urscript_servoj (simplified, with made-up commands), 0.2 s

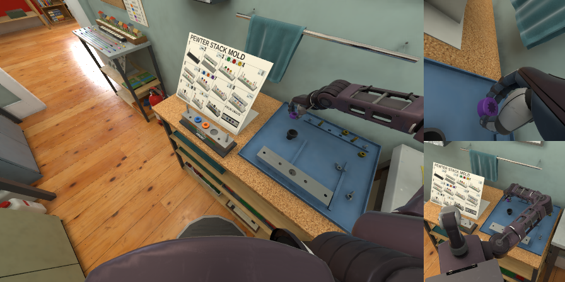R joints 106 66 -124 92 70 -38 24, 554 -374 74, 4 -19 -98, 98 19 0, 25, tips 12 20 104, 20 57 106, 6 58 105, -9 35 48, -18 34 43. Torso joints 597. Base. Camera 123 -6 508, 57 -2 -82, -3 -100 0
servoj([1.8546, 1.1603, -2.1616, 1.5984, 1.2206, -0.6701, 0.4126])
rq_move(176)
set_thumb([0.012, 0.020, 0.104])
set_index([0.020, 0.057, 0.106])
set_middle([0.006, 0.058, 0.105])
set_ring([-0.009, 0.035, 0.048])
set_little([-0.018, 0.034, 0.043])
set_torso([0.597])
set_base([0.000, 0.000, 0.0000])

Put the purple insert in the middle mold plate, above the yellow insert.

servoj([1.9078, 1.2188, -2.1336, 1.8621, 1.0496, -0.8501, 0.6781])
rq_move(222)
set_thumb([0.014, 0.038, 0.099])
set_index([0.018, 0.046, 0.103])
set_middle([0.005, 0.050, 0.102])
set_ring([-0.009, 0.035, 0.047])
set_little([-0.018, 0.035, 0.043])
set_base([0.000, 0.000, 0.0003])
